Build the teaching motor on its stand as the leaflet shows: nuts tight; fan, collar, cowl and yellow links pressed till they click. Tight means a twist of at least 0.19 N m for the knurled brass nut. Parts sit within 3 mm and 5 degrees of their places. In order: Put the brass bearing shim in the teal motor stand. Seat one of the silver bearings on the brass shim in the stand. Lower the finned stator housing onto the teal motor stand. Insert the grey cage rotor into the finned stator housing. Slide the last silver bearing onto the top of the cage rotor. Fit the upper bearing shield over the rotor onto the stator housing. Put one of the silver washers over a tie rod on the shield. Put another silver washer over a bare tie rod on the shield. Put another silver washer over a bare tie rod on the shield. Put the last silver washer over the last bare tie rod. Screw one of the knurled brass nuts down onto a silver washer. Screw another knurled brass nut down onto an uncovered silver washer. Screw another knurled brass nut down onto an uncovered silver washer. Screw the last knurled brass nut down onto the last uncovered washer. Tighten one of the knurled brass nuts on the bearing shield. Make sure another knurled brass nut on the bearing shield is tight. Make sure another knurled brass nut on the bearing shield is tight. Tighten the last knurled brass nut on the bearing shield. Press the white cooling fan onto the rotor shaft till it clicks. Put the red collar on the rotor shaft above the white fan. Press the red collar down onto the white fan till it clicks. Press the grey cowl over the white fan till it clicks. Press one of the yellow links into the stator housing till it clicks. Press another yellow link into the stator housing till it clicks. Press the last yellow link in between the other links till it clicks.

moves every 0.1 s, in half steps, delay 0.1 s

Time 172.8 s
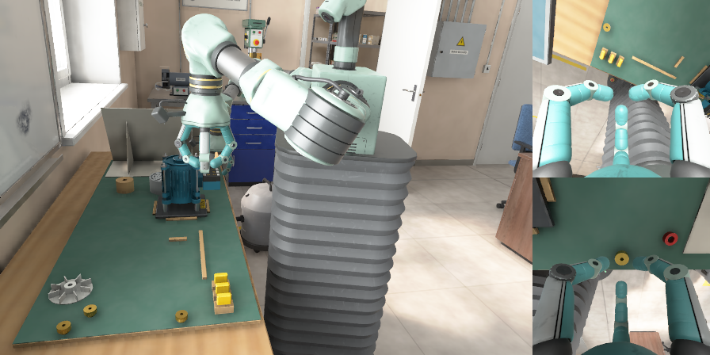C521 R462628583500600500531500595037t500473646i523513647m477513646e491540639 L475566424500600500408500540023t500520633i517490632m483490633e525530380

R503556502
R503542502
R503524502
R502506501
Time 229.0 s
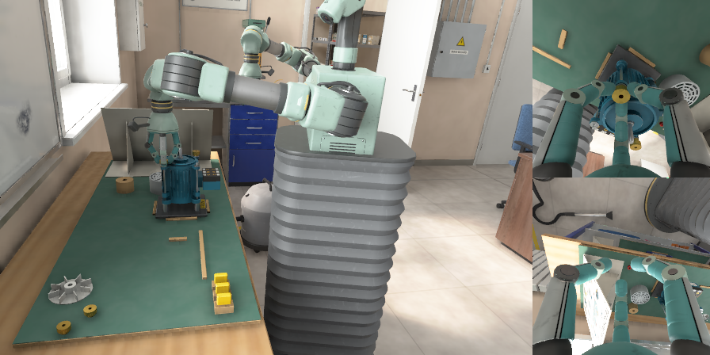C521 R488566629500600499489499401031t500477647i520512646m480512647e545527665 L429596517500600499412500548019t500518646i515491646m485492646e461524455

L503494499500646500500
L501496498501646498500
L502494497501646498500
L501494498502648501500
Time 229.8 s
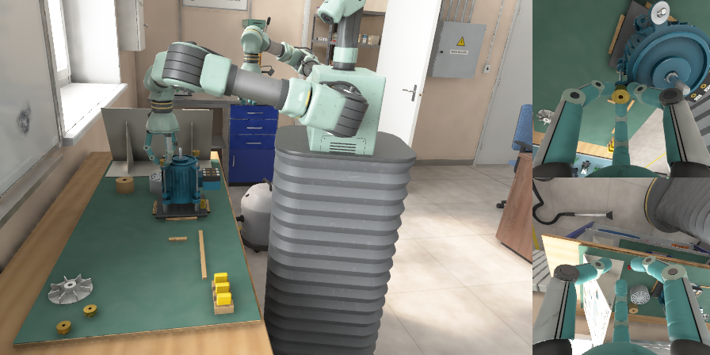C521 R488566629500600499489499401031t500477647i520512646m480512647e545527665 L429596517500600500551500586019t500517646i515491646m485491646e461520456

L503494499500646500500
L503494499500646500500
L503494499500642500500t500493497i491507495m510504495
L503494499500614500500t500498499i497502498m503501498
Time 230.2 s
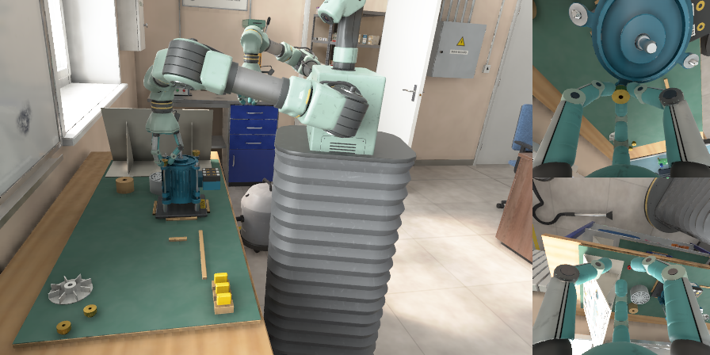C521 R488566629500600499489499401031t500477647i520512646m480512647e545527665 L429596517500600500600500507019t500517646i515491646m485491646e462518457

L503494499500578500500t500501500i501500500m499500500
L503496499500528500500t500502500i502499500m499499500
L503496499500484500500t500503500i503499500m499498500
L504498498500432500500i503498500m499498500
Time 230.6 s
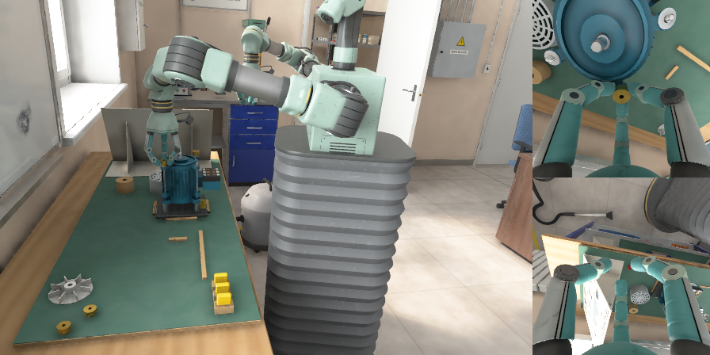C521 R488566629500600499489499401031t500477647i520512646m480512647e545527665 L429595517500600500594500466023t500520646i516490646m482491647e462518457

L502498497500390500500m499498499
L502498497500364500500
L502498497502356501500t500501500i501499500m499499500
L502498497502354501500i502499500
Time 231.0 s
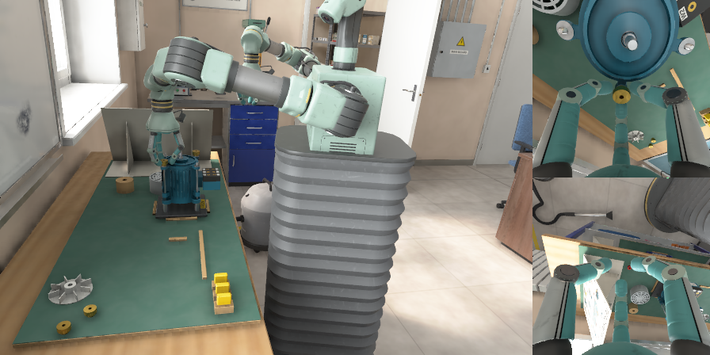C521 R488566629500600499489499401031t500477647i520512646m480512647e545527665 L429595517500600500599500516027t500522646i519489646m481489646e462518457

L502498497502354501500t500502500
L502498497500354500500m499499500
L504498498500354500500e496520499
L504498498500354500500
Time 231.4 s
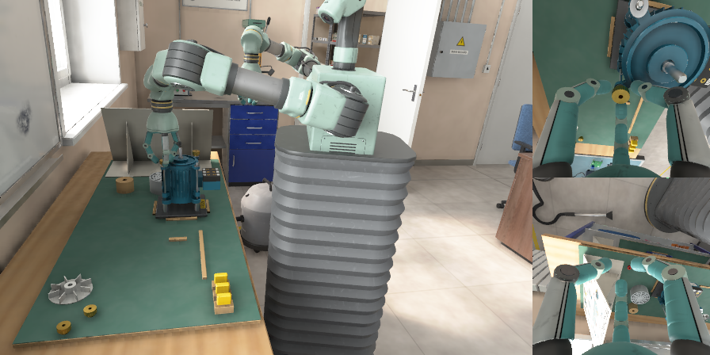C521 R488566629500600499489499401031t500477647i520512646m480512647e545527665 L429595517500600500552500585031t500523646i520488646m480488646e461520456

L504498498500354500500
L502498497500354500500
L502498497500354500500
L502498497500354500500
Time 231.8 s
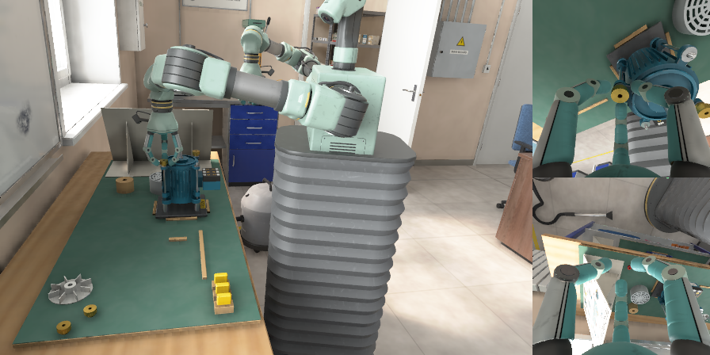C521 R488566629500600499489499401031t500477647i520512646m480512647e545527665 L429595517500600500460500592032t500524646i521488646m479488646e461523455

L502498497500354500500
L502498497500354500500
L503496499499352502500
L504498498499352502500
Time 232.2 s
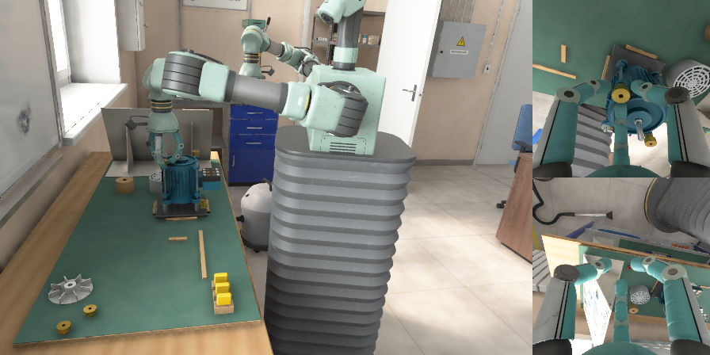C521 R488566629500600499489499401031t500477647i520512646m480512647e545527665 L429595517501600500404501530032t500524646i521488646m480488646e460526454

L503498499500354500500
L502498497502354501500
L502496497502354501500
L502498497500354500500
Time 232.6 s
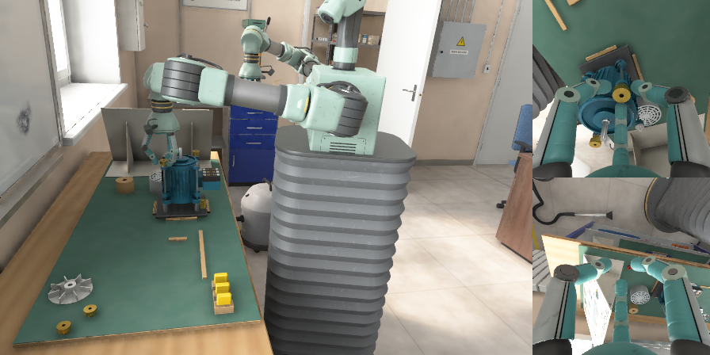C521 R488566629500600499489499401031t500477647i520512646m480512647e545527665 L429595517500600500410500456032t500524646i521488646m480488646e460528454

L504498498500354500500
L501498498500354500500
L503498499500354500500
L502498497500354500500
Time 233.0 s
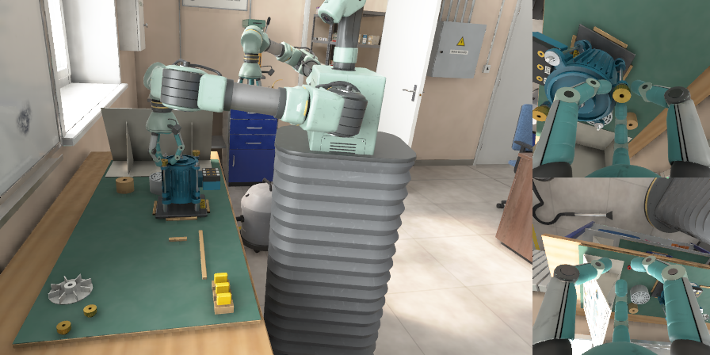C521 R488566629500600499489499401031t500477647i520512646m480512647e545527665 L429595517500600500485500401032t500524646i521488646m480488646e460532453

L502498497500358500500t500497500i498502500m503502500
L502498497500386500500t500496500i497502500
L502498497500420500500m503502500
L504498498500456500500t500496500i497502500m503502500
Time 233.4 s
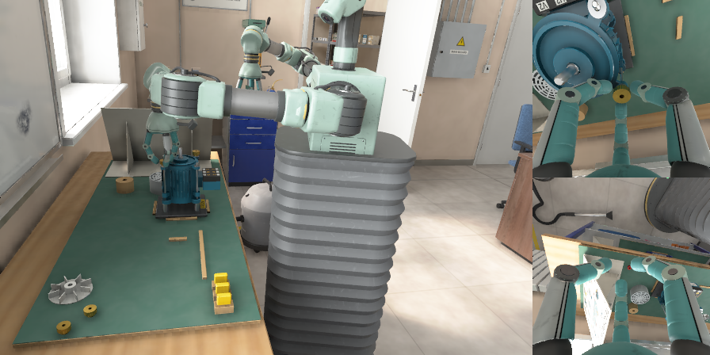C521 R488566629500600499489499401031t500477647i520512646m480512647e545527665 L429595517500600500558500419026t500521646i519489646m482489646e459536453

Lt500496500i497502500m503502500
Lt500496500i497502500m503502500
Lt500499500i500499500m500501500
Lt500496498i495502498m506504497
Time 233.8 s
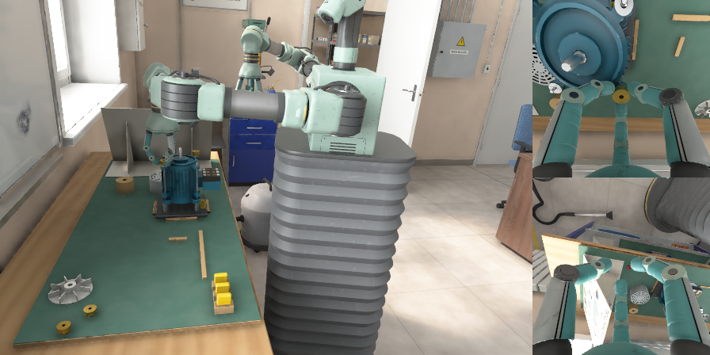C521 R488566629500600499489499401031t500477647i520512646m480512647e545527665 L429595517500600499568499427020t500518646i516491646m484491646e459536453

Lt500492496i490505495m511507494
Lt500490495i487508493m514508492
L502496497i489507494
L501496496t500494497i493504497m509505496
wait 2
L502496497502516501500
L502498497502536501500
L502498497502576501500
